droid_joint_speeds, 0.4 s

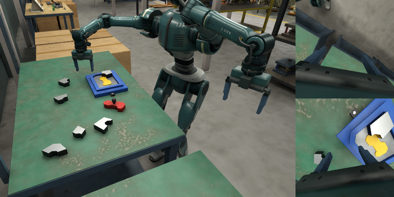R joints 87 64 -91 92 -91 87 -14, 473 -379 90, -2 0 -100, -66 75 1, 83. L joints 121 1 105 85 57 80 102, 395 541 234, 0 0 -100, 0 100 0, 110. Torso joints 413. Base. Camera 1064 714 632, -62 -58 -54, -69 72 1

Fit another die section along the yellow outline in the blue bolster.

[-0.02, -0.61, 0.04, -1.39, 0.04, 0.02, 0.11, 0.24, 0.00, 0.00, 0.00, 0.00, 0.00, 0.00, 0.00, 0.00, 0.001, 0.000, 0.000, 0.000]
